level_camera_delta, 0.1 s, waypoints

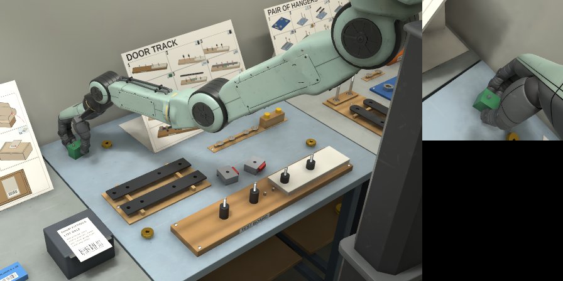R -350 933 1285, 0 100 0, -79 0 61, 28, tips 20 32 149, 31 79 150, 8 79 150, -13 48 79. Base. Camera 1812, 2 57 82, 100 -4 0

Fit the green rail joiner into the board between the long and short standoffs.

R500500500500501500483t501517495i499494498m499490496r500501497 B500500500
